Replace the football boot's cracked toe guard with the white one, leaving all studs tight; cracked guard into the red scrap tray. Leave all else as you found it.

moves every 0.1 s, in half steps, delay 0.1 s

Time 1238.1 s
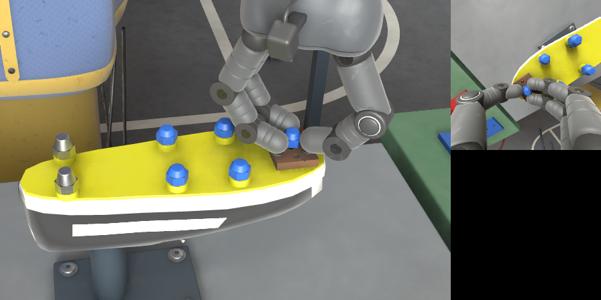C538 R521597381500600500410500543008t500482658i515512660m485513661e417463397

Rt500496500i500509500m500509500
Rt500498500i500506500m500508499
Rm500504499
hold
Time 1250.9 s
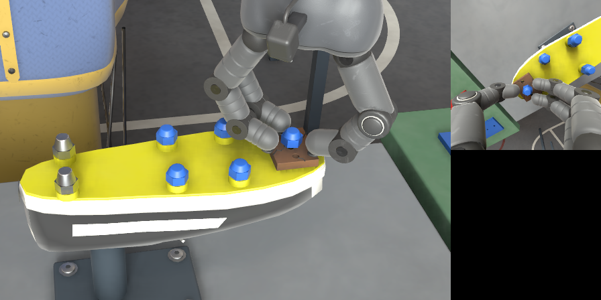C538 R521597381500600500410500543021t500478659i515521660m485521660e417464397

R500498503500504500500t500505500i500496500m500496500
R499498502500504500500i500495500m500495500
Rt500505500i500495500m500495500
Rt500503500i500495500m500495500
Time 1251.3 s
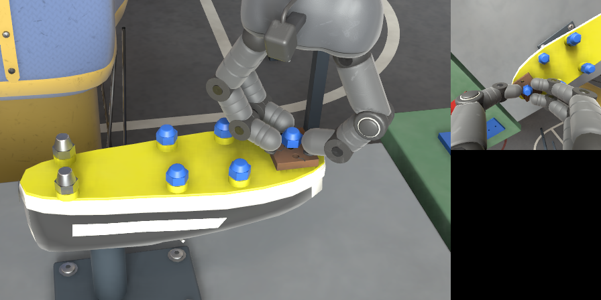C538 R521597381500600500411500545013t500482659i515517660m485517660e417464396

Rt500503500i500495500m500495500
Rt500498500i500495500m500495500
R500498503i500495500m500495500
Ri500499500m500494500
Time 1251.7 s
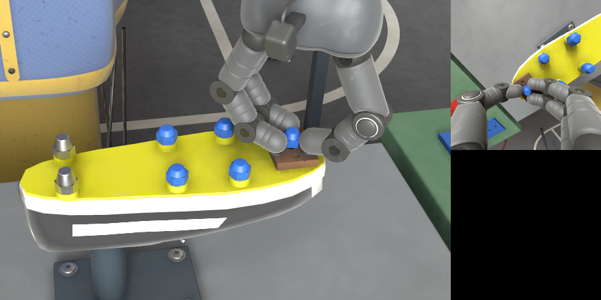C538 R521597381500600500411500545007t500483659i515512660m485512661e417464396

Rt500501499i500499499m500499499
R502498501500498500500t500504498i500498498m500499498
R502498501500496500500t500505498i500497498m500498497
R502498501500496500500t500505498i500496498m500497498
Rt500501499i500500499m500500499
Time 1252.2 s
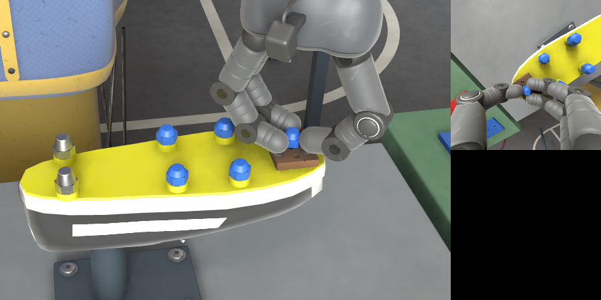C538 R521597381500600500410500544004t500484658i515511660m485511660e417464396

Rt500497500i500505500m500505500
Rt500494501i500509500m500509500
Rt500494501i500509500m500509500
hold
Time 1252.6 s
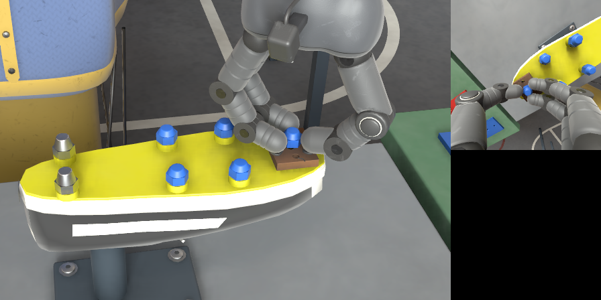C538 R521597381500600500410500543011t500482658i515515660m485515660e417464396

Rm500502500
Ri500501500
hold
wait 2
R499498502500502500500
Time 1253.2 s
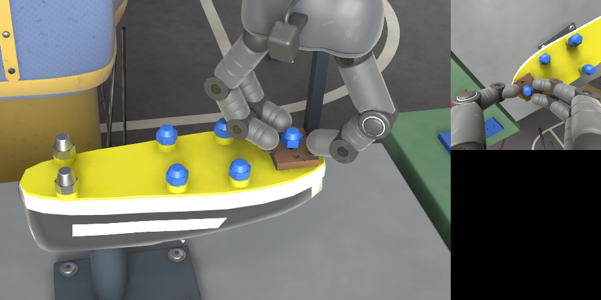C538 R521597381500600500410500543021t500478659i515521660m485521660e417464396

R498498503500504500500t500505500i500496500m500496500
Ri500495500m500495500
R499498502500502500500t500505500m500495500
Rt500503500i500495500m500495500
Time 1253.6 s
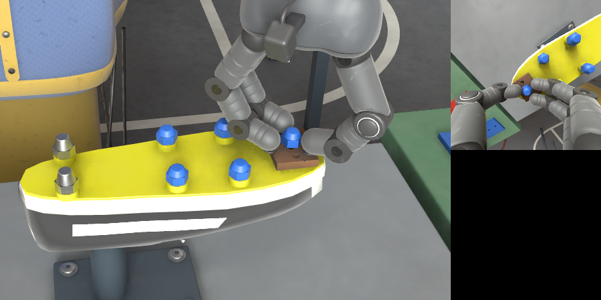C538 R520597381500600500411500545012t500482659i515517660m485516660e416464396

Rt500503500i500495500m500495500
Rt500498500i500495500m500495500
Ri500495500m500495500
Ri500495500m500495500
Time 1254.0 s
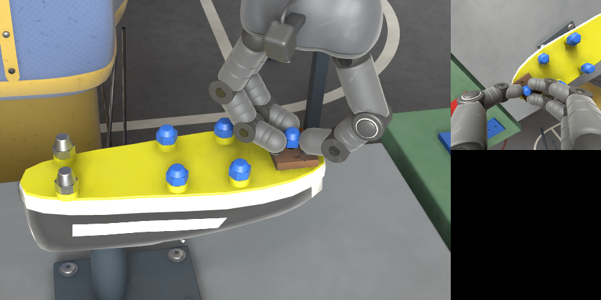C538 R520597381500600500411500545007t500482659i515512660m485512660e416464396

R500498503498498499500t500501500i500501500m500498500
Rt500503499i500500499m500499499
R502498501500496500500t500505498i500499498m500498498
Rt500503498i500498499
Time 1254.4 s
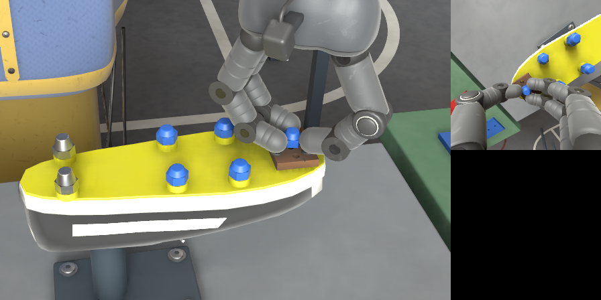C538 R520597381500600499410500544006t500483659i515511660m485511661e416464396

R502496501500498500500t500500499i500499500m500499500
R499496502t500497501i500501501m500500501
Rt500496501i500502501m500502501
Rt500495501i500504500m500503500
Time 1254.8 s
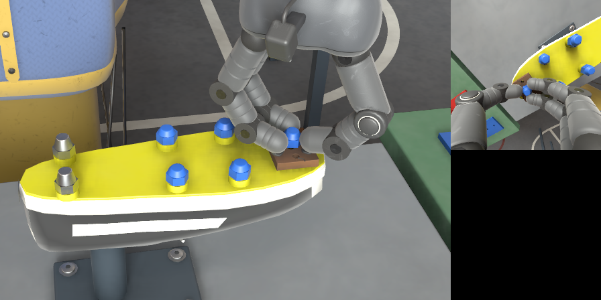C538 R520597381500600500410500543007t500482658i515511660m485511661e416464396

Rt500495500i500505500m500505500
Ri500508500m500510499
Rt500499500m500510499
R500498503m500505499
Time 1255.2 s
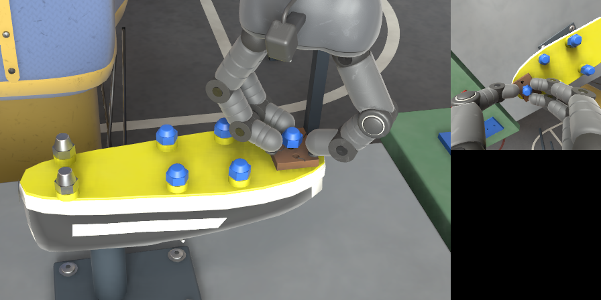C538 R520597381500600500410500543019t500477659i515518660m485518661e416464396

Rt500501500m500501500
Rm500499500
Rm500499500
R500498503500502500500m500499500
R500498503500506500500t500504500i500495500m500496500
Rt500505500m500495500
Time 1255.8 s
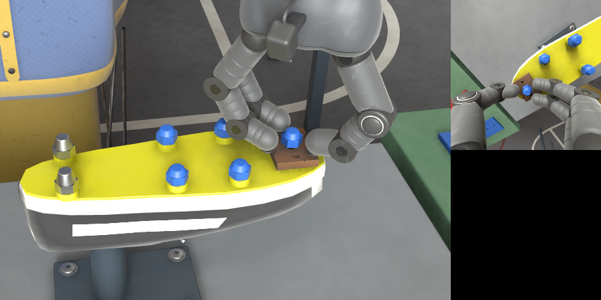C538 R521597381500600500410500543021t500478659i515521660m485521660e416464396

R500500503500502500500i500495500m500495500
Rt500503500i500494500m500495500
R499498502t500503500i500494500m500495500
Rt500503500i500495500m500495500
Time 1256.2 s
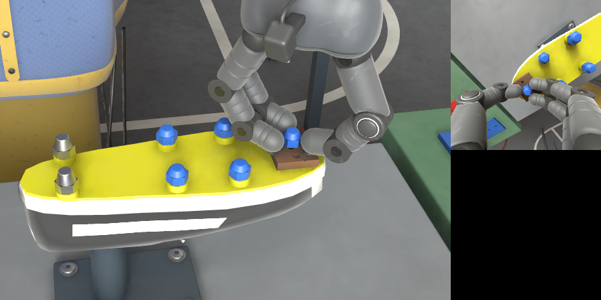C538 R521597381500600500411500546010t500483659i515515660m485516660e416464396

Rt500499500i500500499m500495500
Rm500495500
R502498501500498500500t500500499i500499499m500499499
R502498501t500503498i500497499m500499498
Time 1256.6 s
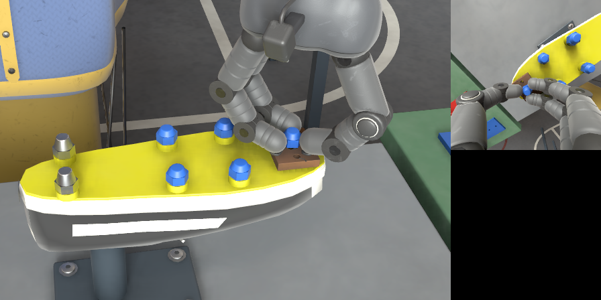C538 R520597381500600500411500545007t500483659i515513660m485511661e416464396

R502498501500496500500t500505498i500495499m500498498e505498507
R500498503500496500500t500505498i500495498m500496498
Rt500501499i500499499m500499499
R499498502500498500500t500496500i500505500m500505500
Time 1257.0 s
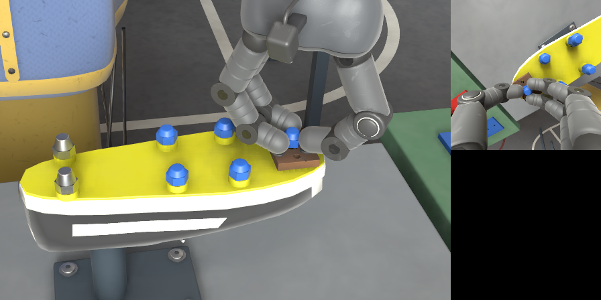C538 R521597381500600500410500543004t500485658i515511660m485511660e417463397

Rt500493501i500509500m500509500
Ri500509500m500509500
Rm500507500
Rm500503500
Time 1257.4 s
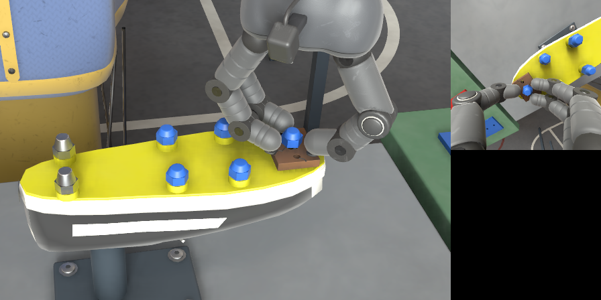C538 R521597381500600500409500542018t500479659i515519660m485519660e417463397

hold
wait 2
R500498503500504500500
R502498501500508500500t500505500i500496500m500496500
R500498500t500506500i500495500m500495500
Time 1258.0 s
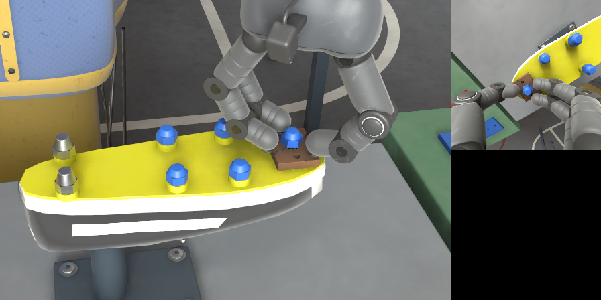C538 R521597381500600500411500545019t500479659i515520660m485520660e417464396

R499498502
Rt500504500i500495500m500495500
Rt500503500i500495500m500495500
Rt500499500i500495500m500495500
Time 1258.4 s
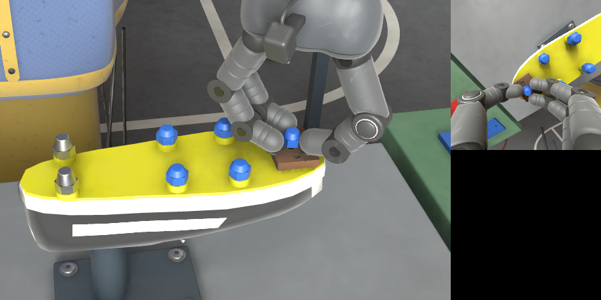C538 R521597381500600500411500546008t500484659i515514660m485514660e417464396

Ri500495500m500495500
Ri500500501m500495500
Rt500499500i500501500m500495500
R502498501500498500500t500502499i500499499m500499499
R502498501500496500500t500504498i500497498m500498498
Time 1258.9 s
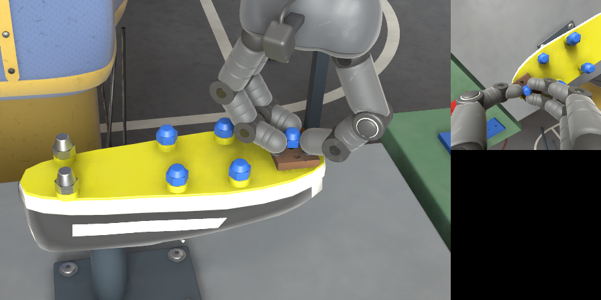C538 R520597381500600500411500545007t500483659i515512660m485511661e416464396

R502498501498494499500t500504498
Rt500501499i500499499m500500499
Rt500496500i500505500m500505499
Rt500494501i500509501m500509500
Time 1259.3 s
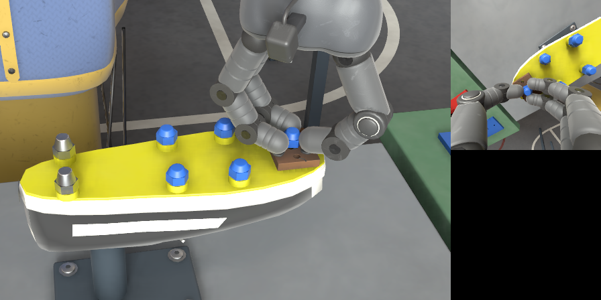C538 R521597381501600500410501543005t500484658i515512660m485512660e416463397

Rt500494500i500509500m500509500
hold
Ri500502500m500502500
hold
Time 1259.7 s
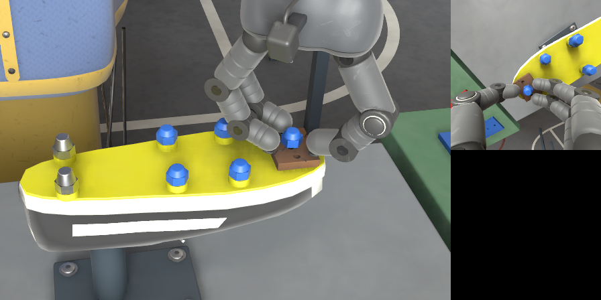C538 R521597381501600500410501543021t500478658i515521660m485521660e416463397

Rt500500501
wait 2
R498498503499504502500
R498498503499506502500t500504500i500496500m500496500
R499498502500504500500t500505500i500495500m500495500
Rt500505500i500495500m500495500
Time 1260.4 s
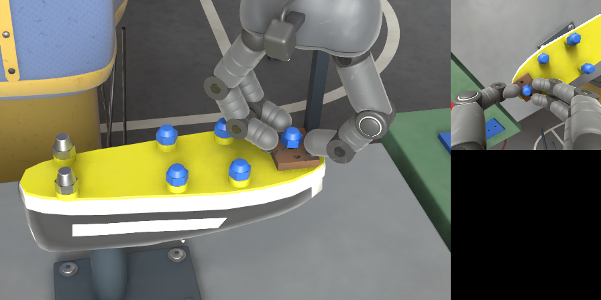C538 R520597381500600499411500545015t500481659i515518660m485518660e416463397

R499498502500502500500t500504500i500495500m500495500
Rt500503500i500495500m500495500
Rt500498500i500495500m500495500
Ri500495500m500499500
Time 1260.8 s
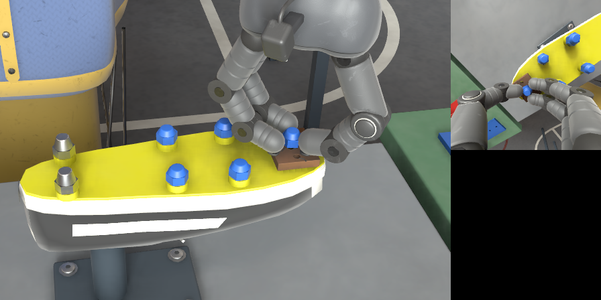C538 R520597381500600499411500546007t500483659i515512660m485513660e416464397

Ri500495500m500501500
R500498503500498500500t500502499i500500499m500499499
R500498503500496500500t500504498i500499498m500497498
R500498503500494500500t500505498i500498498m500496498
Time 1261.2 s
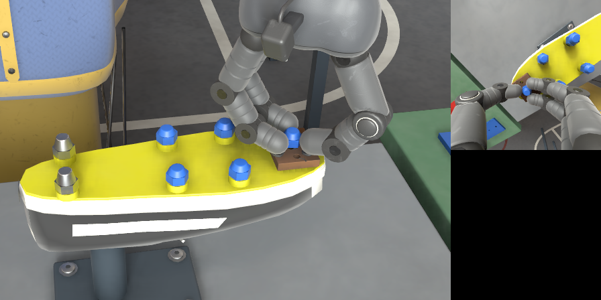C538 R520597381500600500411500545006t500483658i515510660m485513660e416463397

Rt500503499i500499499m500498499
R500498503500498500500t500499500i500499500m500500501
Rt500498501i500501501m500502501
Rt500496500i500502500m500504500
Rt500496500i500504500m500505500
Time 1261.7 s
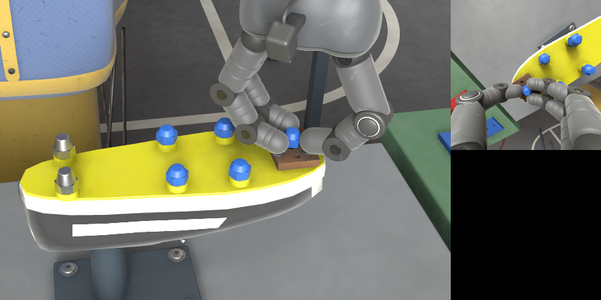C538 R520597381500600500410500543008t500482659i515511660m485513660e417463397

Rt500495500i500505500m500505500
Rt500497500i500510500m500506500
Rt500499500i500507500m500504500
hold
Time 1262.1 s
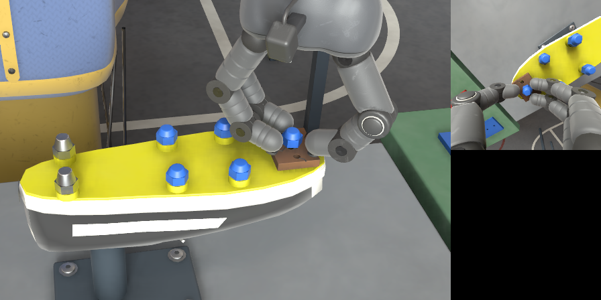C538 R521597381500600500410500543019t500478659i515518660m485519660e417463397

hold
hold
R500496500500502500500
R500496500500504500500t500506500i500496500m500496500
R500496500500504500500t500507500i500495500m500495500
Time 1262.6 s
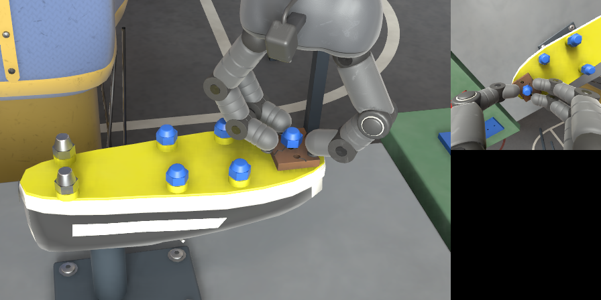C538 R521597381500600500410500544020t500478659i515521660m485520660e417463397

Ri500495500m500495500
R500498503t500504500i500495500m500495500
Ri500495500m500495500
Rt500497500i500495500m500495500
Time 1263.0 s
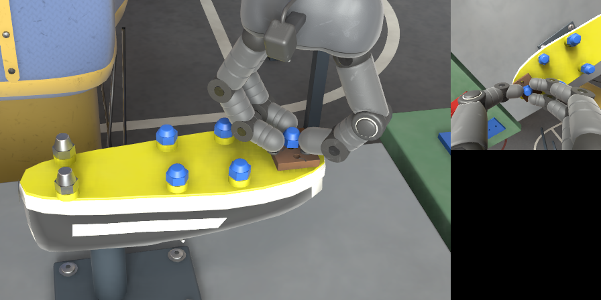C538 R521597380500600500411500545008t500485659i515514660m485515660e417464396

Ri500495500m500494500
Ri500495500
Rt500501500i500500499m500499499
R502498501500498500500t500504499i500499499m500498498
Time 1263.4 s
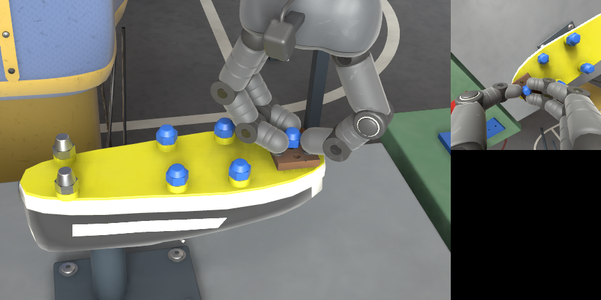C538 R520597381500600500411500545006t500482659i515510661m485511661e416464396

R502498501500496500500t500505498i500498498m500497497
R500498500500496500500t500505497i500497498
Rt500502498i500500498m500499498
Rt500497500i500506500m500505500
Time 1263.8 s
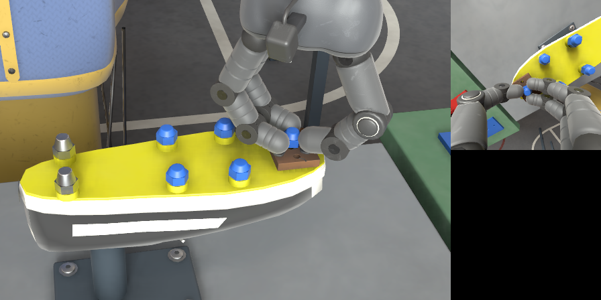C538 R521597381500600500410500543004t500485658i515510660m485511660e417463397

Rt500494501i500510501m500509500
Rt500493501i500509501m500509500
Rm500507500
Rt500498500m500502500
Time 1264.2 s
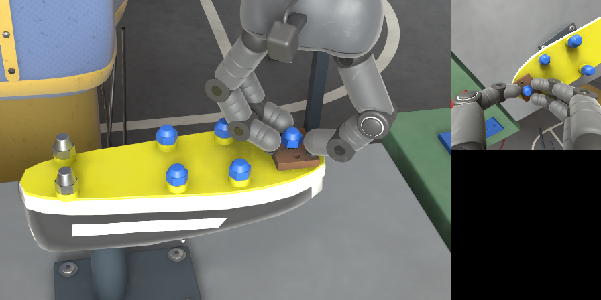C538 R521597380500600500410500543019t500479659i515519660m485520660e417463397

hold
hold
R500498503
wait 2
R499498504500502500500
R501500506500504500500t500505500i500496500m500496500
R500500503500504500500t500506500i500495500m500495500
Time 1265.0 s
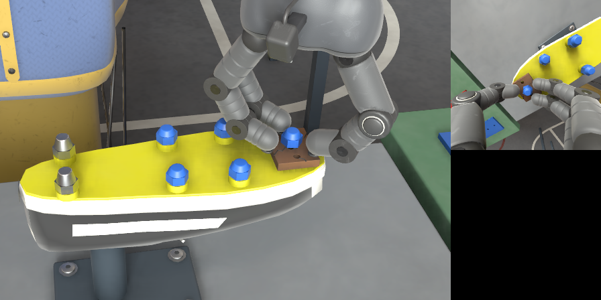C538 R521597381500600500410500544021t500478658i515521660m485521660e416464397

R500498503i500495500m500495500
Rt500504500i500495500m500495500
Rt500503500i500495500m500495500
Rt500498500i500495500m500495500
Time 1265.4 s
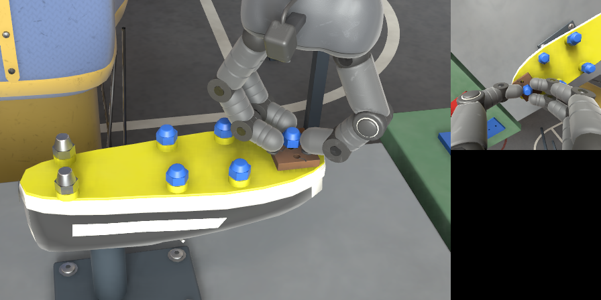C538 R521597381500600500411500545010t500484659i515515660m485515660e417464396

Ri500495500m500495500
Ri500500499m500495500
Rt500501500i500499499m500500499
R502498501500498500500t500503499i500498499m500499499
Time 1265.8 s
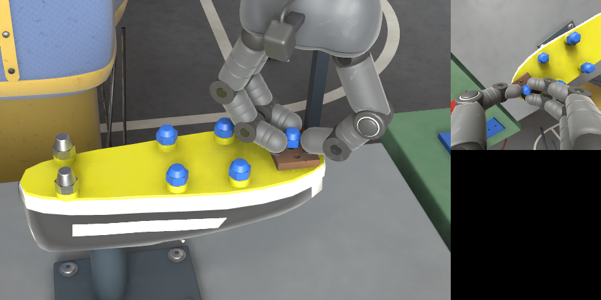C538 R520597381500600500411500545007t500482659i515512660m485510660e416464396

R502498501500496500500t500505498i500496498m500498498
R500498503500496500500
Rt500501499i500499499m500501499
Rt500497500i500505500m500506500
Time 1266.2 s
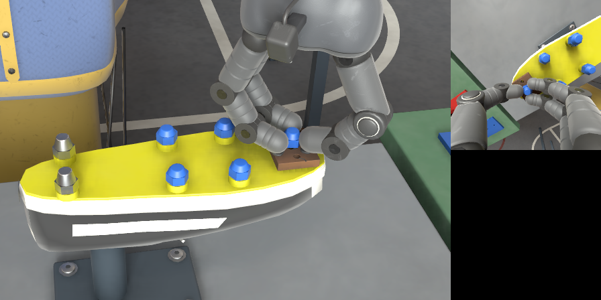C538 R521597381500600500410500543004t500484658i515512660m485510659e417464396

Rt500494500i500508500m500510500
Rt500494501i500508500m500509501
Ri500506500
Ri500503500
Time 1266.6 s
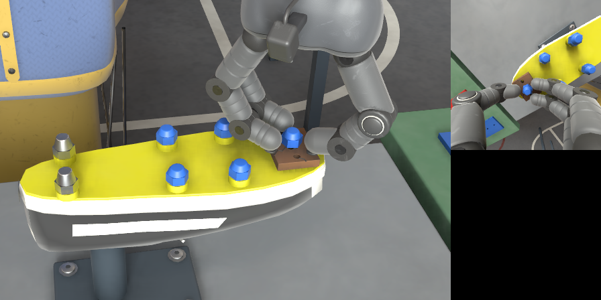C538 R521597381500600500410500543019t500478659i515520660m485520660e417464396

Ri500501500
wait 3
R500498500498502499500
R498498499498504499500t500505500i500496500m500496500
R498498499500504500500t500506500i500495500m500495500
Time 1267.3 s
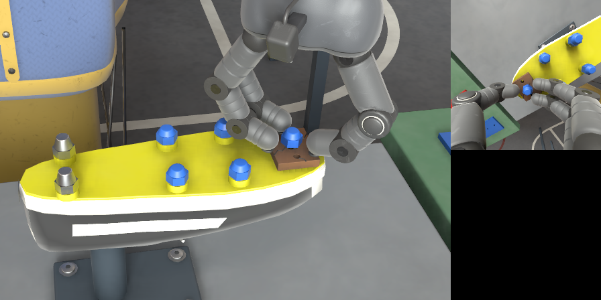C538 R521597381500600500410500544021t500477659i515521660m485521660e416464396

Ri500495500m500495500
Rt500504500i500495500m500495500
Rt500503500i500495500m500495500
Rt500503500i500495500m500495500
